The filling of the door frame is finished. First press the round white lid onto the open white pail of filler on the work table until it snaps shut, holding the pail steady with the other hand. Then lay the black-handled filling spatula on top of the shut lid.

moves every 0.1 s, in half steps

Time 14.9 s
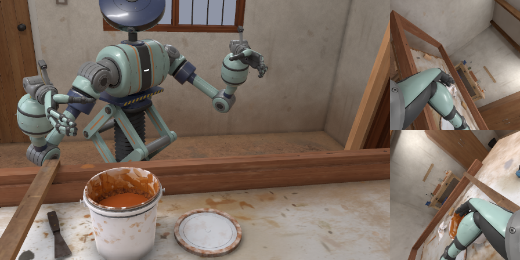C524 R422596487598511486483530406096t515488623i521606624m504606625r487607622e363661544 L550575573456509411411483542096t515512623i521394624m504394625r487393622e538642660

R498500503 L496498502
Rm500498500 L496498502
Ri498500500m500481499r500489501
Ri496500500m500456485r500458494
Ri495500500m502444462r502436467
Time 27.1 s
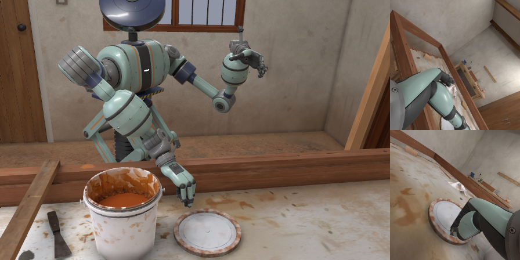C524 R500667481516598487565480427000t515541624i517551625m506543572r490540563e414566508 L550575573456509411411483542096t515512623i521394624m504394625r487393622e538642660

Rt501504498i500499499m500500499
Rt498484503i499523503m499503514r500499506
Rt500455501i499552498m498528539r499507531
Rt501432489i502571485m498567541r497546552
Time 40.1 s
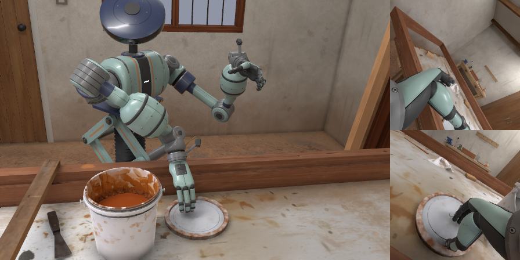C524 R500673490509600501523499403047t515516624i521577625m504579625r487578622e421575511 L550588573456509411411483542096t515512623i521394624m504394625r487393622e538654660

R479498541501508503500t499500500i500501500m500499500e514512497
R489492524t499494501e507520493
R494486505503502502500e505516493
R499478487506500502500
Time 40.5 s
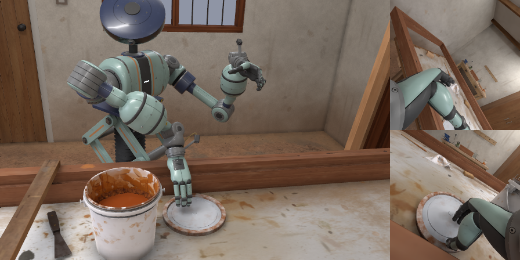C524 R498672496507600501519500402045t515518624i521577625m504577625r487578622e419576510 L550588573456509411411483542096t515512623i521394624m504394625r487393622e538654660

R505474475506500502500
R511480466507500500500
R519486455509500501500
R528490434511500502500
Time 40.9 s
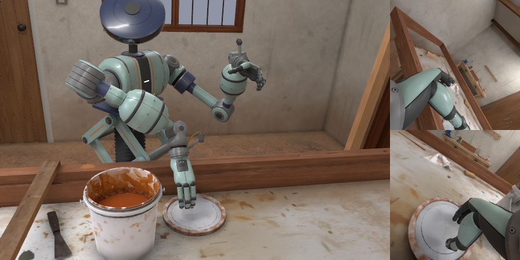C524 R501668487506600508519507402046t515516625i521577625m504577625r487578622e418576510 L550588573456509411411483542096t515512623i521394624m504394625r487393622e538654660

R535492420512500503500
R535496413515500503500
R532500420513498502500
R524502436509498501500
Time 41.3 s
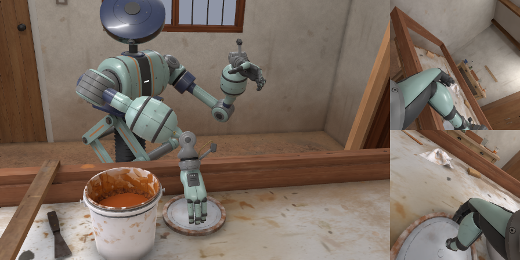C524 R508668471504598517519516403046t515516625i521577625m504577625r487578622e425582509 L550588573456509411411483542096t515512623i521394624m504394625r487393622e538654660

R513502460504500501500e554536506
R504498483e542524507
Re530516506
hold
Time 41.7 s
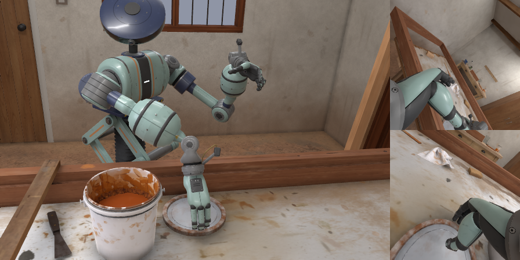C524 R511668466503598520519519404046t515516625i521577625m504577625r487578622e429585510 L550588573456509411411483542096t515512623i521394624m504394625r487393622e538654660

R496498502
R498502499499500497500
R501510491500500493500e528518505
R502518487498502492500e538516509
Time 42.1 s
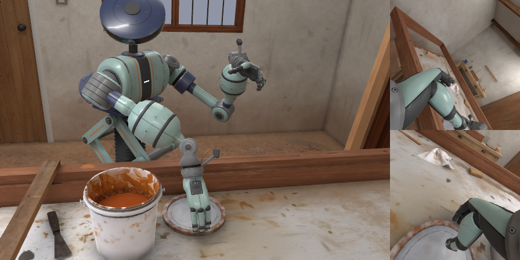C524 R511669465506598520519519404046t515516625i521577625m504577625r487578622e429585510 L550588573456509411411483542096t515512623i521394624m504394625r487393622e538654660

R500522490497502493500e539516510
R497522498497500498500e538518509
R498516503e536520508
R496510509
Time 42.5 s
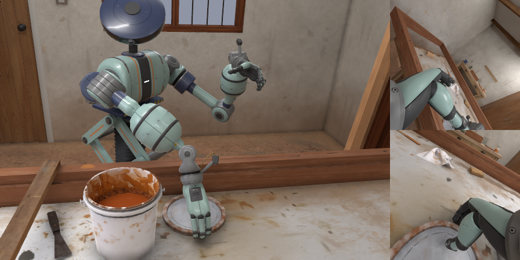C524 R512674463508598518519516403046t515516625i521577625m504577625r487578622e433584511 L550588573456509411411483542096t515512623i521394624m504394625r487393622e538654660

R492506519
R490500525e510514500
R491498528e505518496
R492498526e509518497
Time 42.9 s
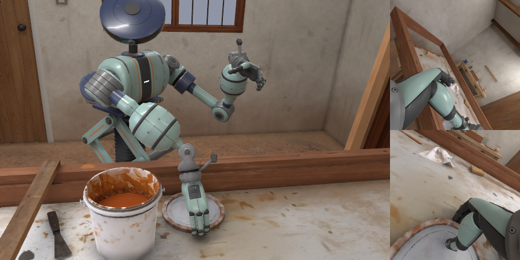C524 R511675468508598518519516403047t515516625i521577625m504578625r487578622e431583511 L550588573456509411411483542096t515512623i521394624m504394625r487393622e538654660

R494498520e513516499
R494498515m500498500
Ri500498500m500496500
R496500509m500494500
Ri500496500m500492500r500498500
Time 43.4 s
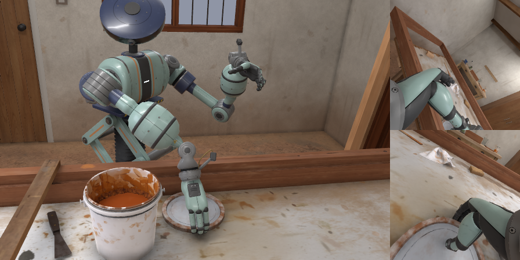C524 R511674469508598518519516403050t515516625i521580626m504582626r487579622e430582511 L550588573456509411411483542096t515512623i521394624m504394625r487393622e538654660

Ri500495500m500492499r500497500
R496498509m500491499
R496494509i500495500m500490499
R496484509i500494499m500490498r500497500
R496474509m500490498
R496464509500500500500m500489498
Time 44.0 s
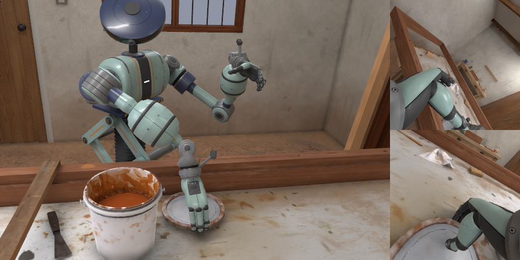C524 R510672469508598518519516403048t515516625i521578625m504580626r487578622e429581511 L550588573456509411411483542096t515512623i521394624m504394625r487393622e538654660

R497454512m500489498r501498499
R496446517498500499500
R494442520i499496500
R492440526497500501500m500490498e498494503
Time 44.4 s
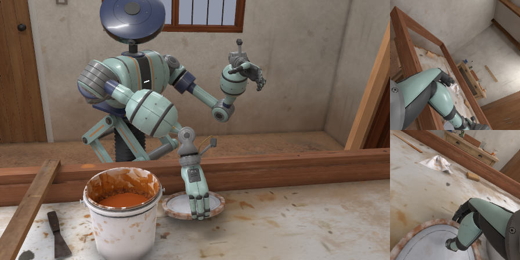C524 R510661470509598516519514403046t515516625i521576625m504578626r488576621e426575512 L550588573456509411411483542096t515512623i521394624m504394625r487393622e538654660

R491438530497500501500r500501500e494496501
R489440534497502501500i500498500e499490504
R490440539498500499500r499502501e502482508
R488444545498500499500e498492503
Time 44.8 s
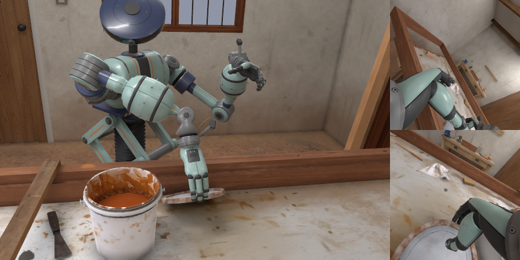C524 R509650474509599513519511402045t515516625i521575625m504578625r488577621e420570513 L550588573456509411411483542096t515512623i521394624m504394625r487393622e538654660

R488448550497500501500i500500499m500490498e497498501
R487454551497500501500i500502500
R487458554497500501500i500503500m501490497
R486462560497500501500e504494505
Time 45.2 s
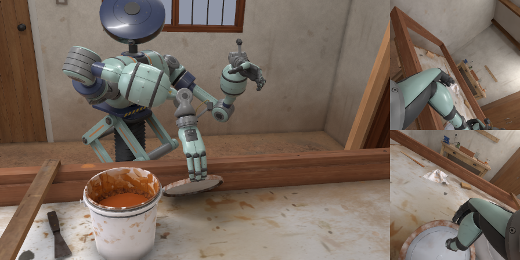C524 R508639483511599509519507402045t515516625i521575625m503578625r487578622e414566515 L550588573456509411411483542096t515512623i521394624m504394625r487393622e538654660

R485466565497500501500e504500501
R483474564497500501500m500492499e509496504
R483480564497500501500e513490509
R485486565499500502500m499495501e515500503
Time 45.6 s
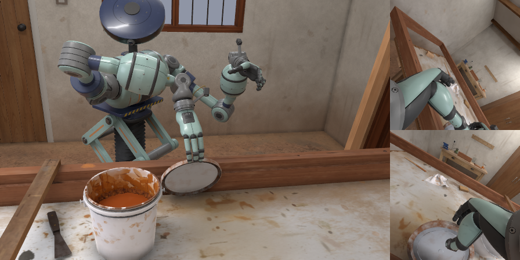C524 R505629496512599504519501402044t515516625i521577625m505572623r487578622e410563516 L550588573456509411411483542096t515512623i521394624m504394625r487393622e538654660

R485490565499500502500m499497502e518506498
R486496560499502502500m499500502e522502500
R486502556498500499500m500503503
R488506553500500500500m500505503
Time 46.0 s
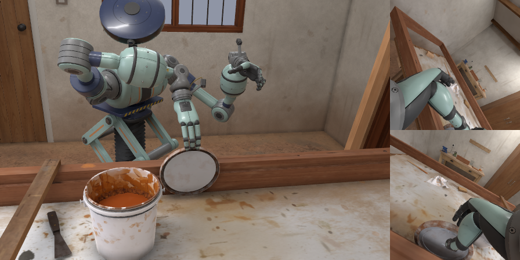C524 R503626508513599500519497402042t515516625i521577625m504569623r487578622e409561517 L550588573456509411411483542096t515512623i521394624m504394625r487393622e538654660

R488508545499500502500m500507504e527508496
R490510539m500508504e528518490
R492512529502500501500m499508503e526516494
R493512522m499508503e526510498
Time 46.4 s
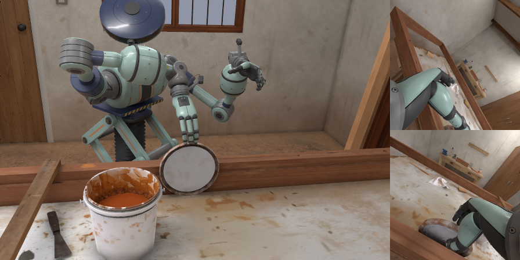C524 R502625515513599497519495402044t515516625i521577625m504574624r487578622e410561517 L550588573456509411411483542096t515512623i521394624m504394625r487393622e538654660

R494512515m499507503
R496514509503500502500m499505503
R497514505
hold
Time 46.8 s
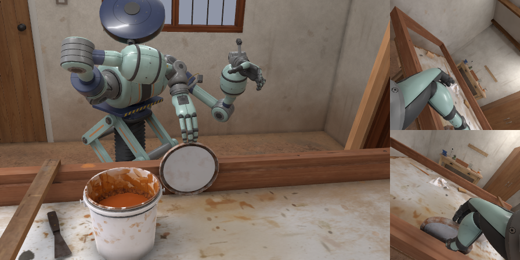C524 R501625517513599496519494402047t515516625i521577625m504580626r487578622e411561518 L550588573456509411411484542096t515512623i521394624m504394625r487393622e538654660

Rm500501501
Rm500500501
R497512501t500503500i500498500m500497500r500497500
R496502499t500505500i500495500m500495500r500494500
R496492495t500505500m500495500
R498490489t500505500i500496500m500494500r500494500
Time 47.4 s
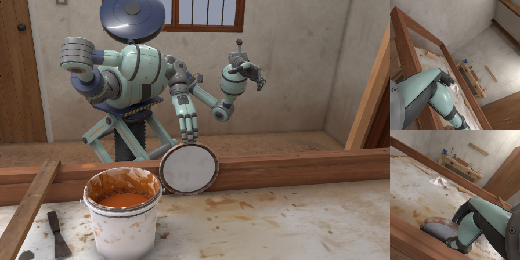C524 R501625517512599497519495402042t515519625i521574625m504578626r487574622e410561518 L550588573456509411411483542096t515512623i521394624m504394625r487393622e538654660

R497492479503500502500t500505500i500496500m500494500r500494500
R497504469503500502500t500505500i500496500m500494500r500494500
R494520467503502502500t500505500i500496500m500494500r500494500
R490534479503502502500t500505500i500496500m500494500r500494500
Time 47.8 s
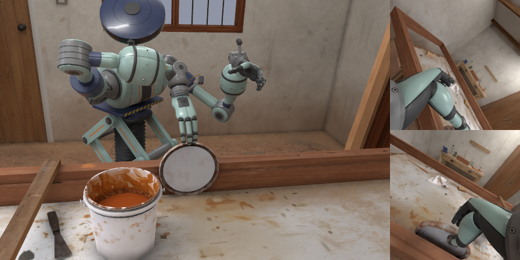C524 R501626511511599500519498402028t515525625i521568625m504569626r487566622e409563516 L550588573456509411411483542096t515512623i521394624m504394625r487393622e538654660

R490538493503500502500t500505500i500496500m500494500r500494500
R493534503t500505500i500496500m500494500r500494500
R494526505t500505499i500496500m500494499r500494500
R495514504t500505499i500496500m500494499r500494500
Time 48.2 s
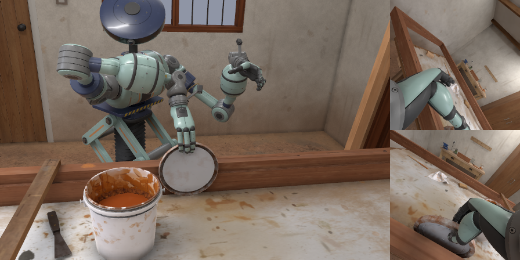C524 R500633510510600501519499402017t515531625i521564625m504562626r487559622e409565514 L550588573456509411411483542096t515512623i521394624m504394625r487393622e538654660

Rt500505500i500495500m500495500r500494499
Ri500495500m500496500r500494499
Rt500503500i500495500m500496500
Rt500505500i500495500m500495500
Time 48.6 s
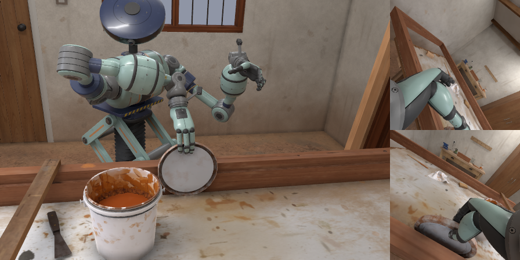C524 R499634510510600501519499402007t515535625i521559625m504557625r487553622e409565514 L550588573456509411411483542096t515512623i521394624m504394625r487393622e538654660

Rt500501500i500495500m500495500r501500500
Ri500495500m500496500
Rt500506498i500498499m500499499r501499500
Rt502521492i500491496m500496497r500497499
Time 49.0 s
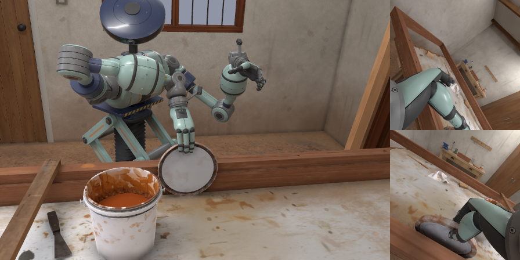C524 R499634510510600501519499402003t515535625i521553626m504553626r488553622e409565514 L550588573456509411411483542096t515512623i521394624m504394625r487393622e538654660

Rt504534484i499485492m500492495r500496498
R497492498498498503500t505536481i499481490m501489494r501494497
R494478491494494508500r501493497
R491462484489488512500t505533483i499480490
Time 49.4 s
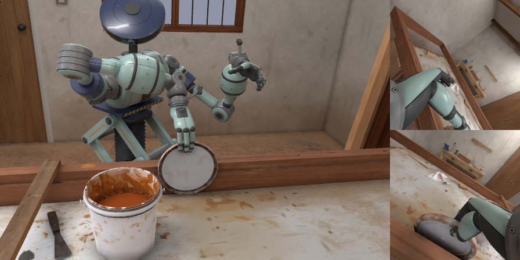C524 R499632509507600499521498402000t515541623i519553625m505553625r488553621e409564515 L550588573456509411411483542096t515512623i521394624m504394625r487393622e538654660

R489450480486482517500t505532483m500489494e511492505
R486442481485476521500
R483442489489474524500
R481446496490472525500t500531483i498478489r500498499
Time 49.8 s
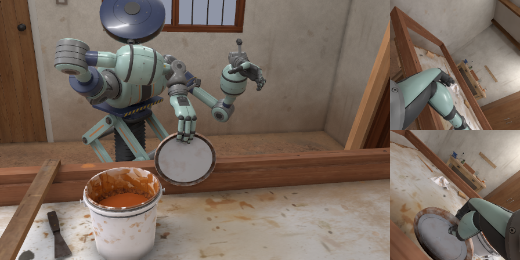C524 R497623505496599491535493407000t519542623i522554625m505551624r488548620e406561517 L550588573456509411411483542096t515512623i521394624m504394625r487393622e538654660

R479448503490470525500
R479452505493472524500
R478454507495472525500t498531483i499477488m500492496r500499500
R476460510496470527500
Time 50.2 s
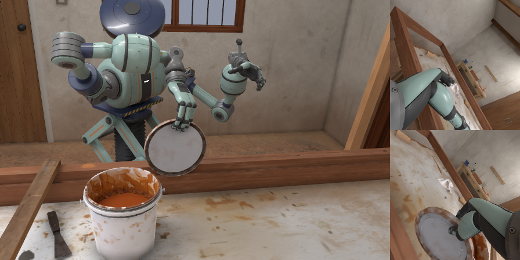C524 R493612505481597483555496416000t519542623i520554625m505551624r488548620e403557519 L550588573456509411411483542096t515512623i521394624m504394625r487393622e538654660

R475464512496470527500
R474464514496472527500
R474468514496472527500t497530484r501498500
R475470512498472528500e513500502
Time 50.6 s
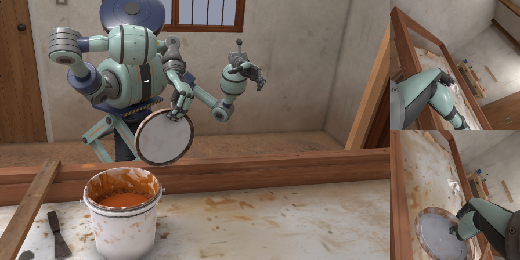C524 R487604507466590473573508432000t519542623i520554625m504551624r488548620e401555521 L550588573456509411411483542096t515512623i521394624m504394625r487393622e538654660

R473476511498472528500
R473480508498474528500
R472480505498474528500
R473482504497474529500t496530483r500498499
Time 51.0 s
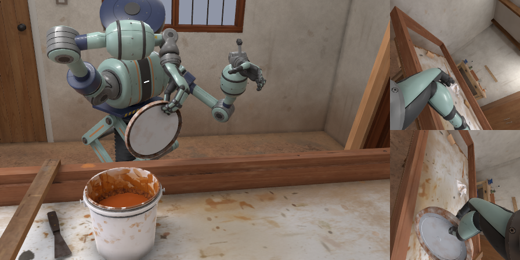C524 R481599508455582464582523448000t518542623i520554625m504551624r488547621e399554522 L550588573456509411411483542096t515512623i521394624m504394625r487393622e538654660

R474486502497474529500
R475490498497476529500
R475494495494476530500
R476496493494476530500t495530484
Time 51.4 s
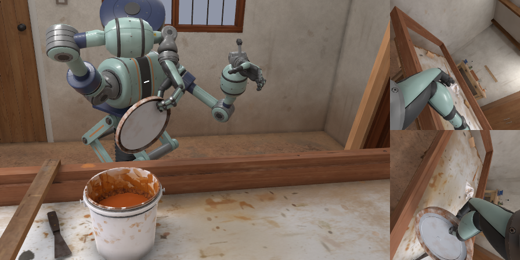C524 R476597506446570453584539463000t518542623i520555625m504551624r488547621e399554523 L550588573456509411411483542096t515512623i521394624m504394625r487393622e538654660

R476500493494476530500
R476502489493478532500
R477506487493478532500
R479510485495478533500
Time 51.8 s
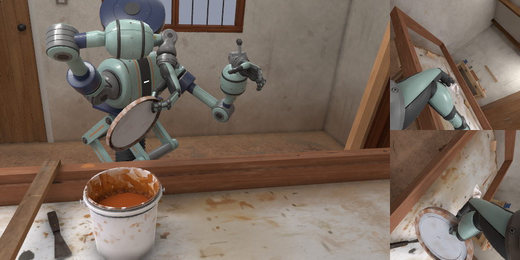C524 R472597504442556442579554473000t518542623i520554625m504551624r488547621e399553523 L550588573456509411411483542096t515512623i521394624m504394625r487393622e538654660

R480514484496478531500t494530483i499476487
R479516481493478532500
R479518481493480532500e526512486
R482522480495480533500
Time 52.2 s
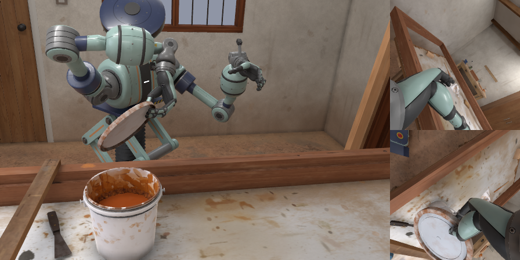C524 R467600499441538428567573484000t518542623i521554625m504551624r488548621e399555522 L550588573456509411411483542096t515512623i521394624m504394625r487393622e538654660

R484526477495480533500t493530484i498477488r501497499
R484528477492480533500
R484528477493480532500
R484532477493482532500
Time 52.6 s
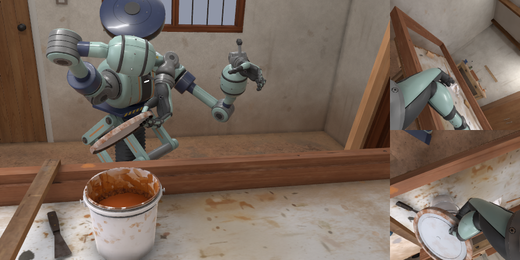C524 R465605493446520418549586489000t518542623i521554625m504551624r488548621e400556520 L550588573456509411411483542096t515512623i521394624m504394625r487393622e538654660

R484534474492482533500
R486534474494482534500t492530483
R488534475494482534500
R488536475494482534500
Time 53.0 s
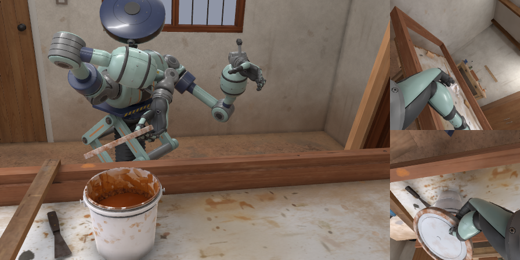C524 R462612487454504411528595490000t517542623i521554625m504551624r488548621e403558519 L550588573456509411411483542096t515512623i521394624m504394625r487393622e538654660

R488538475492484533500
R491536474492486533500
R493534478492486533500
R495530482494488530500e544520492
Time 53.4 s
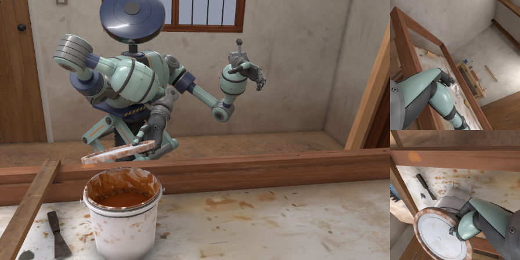C524 R461620481466489407505599486000t517542623i521554625m504551624r488548621e408560518 L550588573456509411411483542096t515512623i521394624m504394625r487393622e538654660

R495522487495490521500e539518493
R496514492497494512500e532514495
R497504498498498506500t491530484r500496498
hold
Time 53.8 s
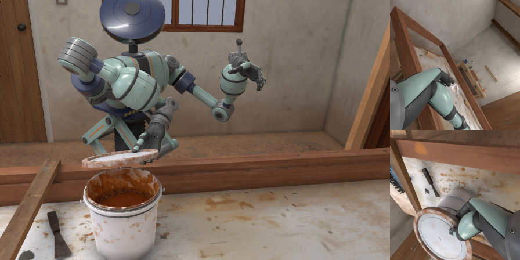C524 R461623479472483406495599484000t517542623i521554625m504551624r488548621e411562517 L550588573456509411411483542096t515512623i521394624m504394625r487393622e538654660

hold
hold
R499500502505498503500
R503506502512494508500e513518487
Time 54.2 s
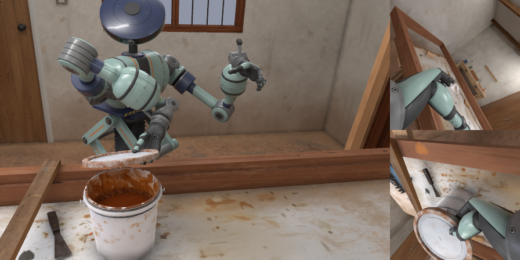C524 R461623479472484405494599485000t517541624i521554625m504551624r488548621e411562517 L550588573456509411411483542096t515512623i521394624m504394625r487393622e538654660

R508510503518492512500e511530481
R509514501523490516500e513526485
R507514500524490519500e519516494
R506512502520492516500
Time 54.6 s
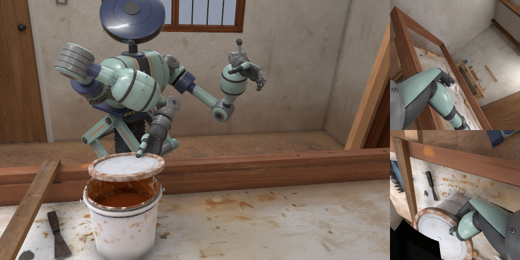C524 R464627479480497402483599500000t517541624i521554625m504551624r488548621e409565514 L550588573456509411411483542096t515512623i521394624m504394625r487393622e538654660

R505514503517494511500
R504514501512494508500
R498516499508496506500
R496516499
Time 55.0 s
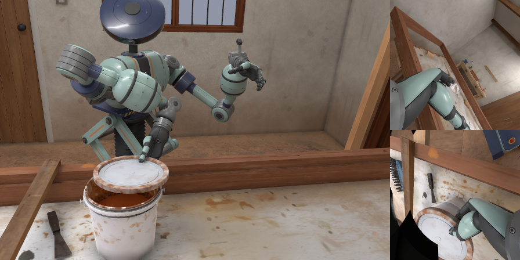C524 R465630479484504401477597508000t517541624i521554625m504551624r488548621e410566514 L550588573456509411411483542096t515512623i521394624m504394625r487393622e538654660

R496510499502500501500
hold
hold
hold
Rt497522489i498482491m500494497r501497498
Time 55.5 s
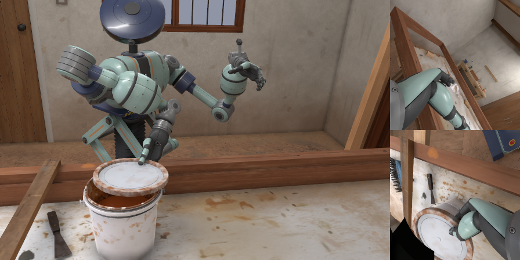C524 R465632478484506401476597509000t517541624i521554625m504551624r488548621e410567514 L550588573456509411411483542096t515512623i521394624m504394625r487393622e538654660

Rt497508497i499494498m500498499r500499499
Rt499500500i499500500m500501500r500501500
Rt498500500i497502500
Rm500501500r500501500
